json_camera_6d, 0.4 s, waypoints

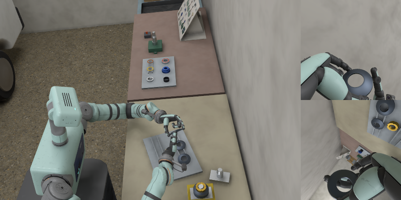R 106 143 1489, 19 -98 7, 11 9 99, 53, tips 13 -6 105, 13 84 105, 5 37 62. L 107 134 1494, 17 73 -66, -86 44 27, 38, tips 13 -7 104, 13 -77 106, 5 -37 53. Base. Camera 1383, -12 -74 -66
{"right": {"position": [0.106, 0.143, 1.489], "rotation": [0.975, 0.179, -0.129, 0.114, 0.093, 0.989], "gripper": 0.053, "thumb": [0.013, -0.006, 0.105], "index": [0.013, 0.084, 0.105], "middle": [0.005, 0.037, 0.062]}, "left": {"position": [0.107, 0.134, 1.494], "rotation": [-0.488, -0.519, -0.702, -0.857, 0.437, 0.272], "gripper": 0.038, "thumb": [0.013, -0.007, 0.104], "index": [0.013, -0.077, 0.106], "middle": [0.005, -0.037, 0.053]}, "base": [0.000, 0.000, 0.000]}

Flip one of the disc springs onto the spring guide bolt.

{"right": {"position": [0.106, 0.143, 1.489], "rotation": [0.975, 0.178, -0.129, 0.114, 0.092, 0.989], "gripper": 0.025, "thumb": [0.013, 0.009, 0.105], "index": [0.013, 0.068, 0.105], "middle": [0.005, 0.037, 0.060]}, "left": {"position": [0.106, 0.134, 1.494], "rotation": [-0.487, -0.520, -0.702, -0.857, 0.437, 0.272], "gripper": 0.023, "thumb": [0.014, -0.017, 0.104], "index": [0.013, -0.068, 0.106], "middle": [0.005, -0.038, 0.053]}, "base": [0.000, 0.000, 0.000]}
